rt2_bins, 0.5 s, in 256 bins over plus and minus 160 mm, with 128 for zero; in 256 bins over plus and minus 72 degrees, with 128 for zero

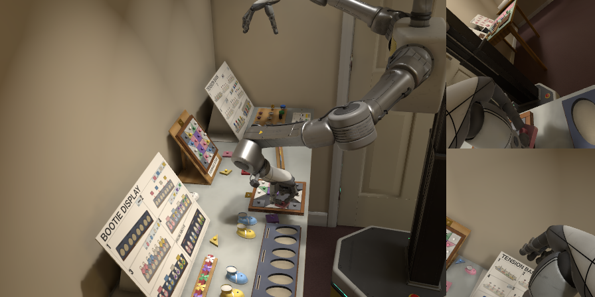R 625 -11 519, 5 0 -100, 100 0 5, 104, tips 9 -10 133, 25 112 135, 7 113 135, -11 113 131. L 426 484 67, 1 -12 -99, 88 47 -5, 0, tips 18 -39 122, 19 -63 124, 7 -47 75, -11 -45 66. Camera 195 1583 880, 32 -82 -47, -94 -33 -6

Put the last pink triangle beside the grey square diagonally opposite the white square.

0 128 128 128 128 128 128 0 128 128 128 128 128 128 128 128 128 128 128 128 118 75 123 128 128 49 254 128 128 128 128 128 128 128 128 128 128 128 128
